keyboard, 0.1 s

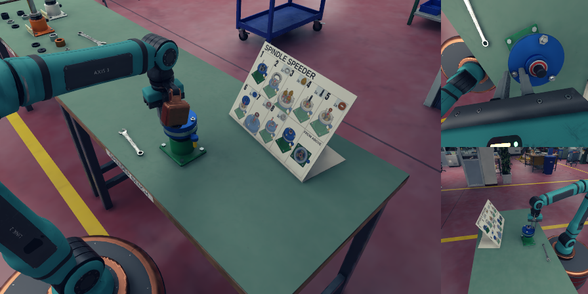R -168 635 845, 0 100 0, 86 0 52, 20. Camera 789, 0 66 75, 100 1 0

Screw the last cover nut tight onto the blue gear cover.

> a1 r11 s1
